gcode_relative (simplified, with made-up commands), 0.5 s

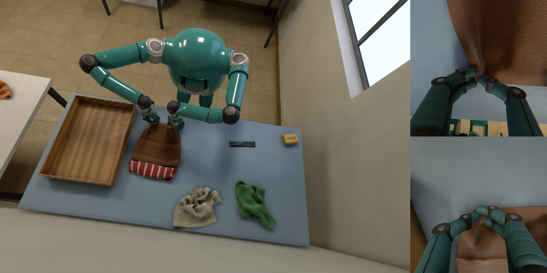R 364 -225 17, -1 2 -100, -1 100 2, 0, tips 0 -6 141, 12 3 141, -12 10 144. L 369 -72 17, 1 2 -100, 0 -100 -2, 0, tips 0 7 141, 12 -11 145, -12 -10 144. Base. Camera 864 63 1117, -38 5 -92, -12 99 10

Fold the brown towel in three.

T1 G91 G1 X-0.4 Y1.1 Z1.9
T1 M100 (thumb) 0.0 4.4 -1.2
T1 M100 (index) 0.0 -3.0 -0.1
T1 M100 (middle) 0.0 -5.3 -1.0
T2 G91 G1 X-0.6 Y-1.1 Z1.9 A0.0 B0.0 C0.0 S0.0
T2 M100 (thumb) 0.0 -1.8 -0.2
T2 M100 (index) 0.0 2.5 -0.4
T2 M100 (middle) 0.0 1.7 -0.9
